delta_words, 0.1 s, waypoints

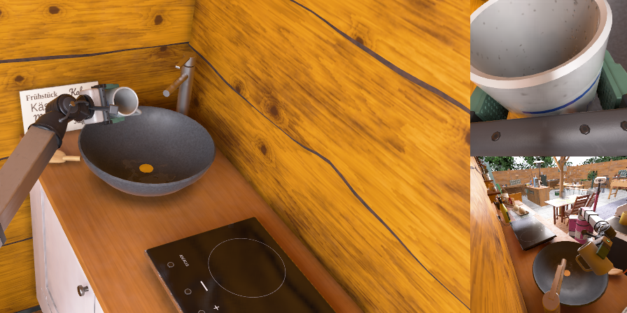R -211 876 1405, 63 22 74, 29 82 -49, 86. Camera 1089, 10 58 81, 99 -17 0

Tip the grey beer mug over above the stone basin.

R right 4 up 5 near 53 tipnear 6 cw 1 tipright 7 close 10
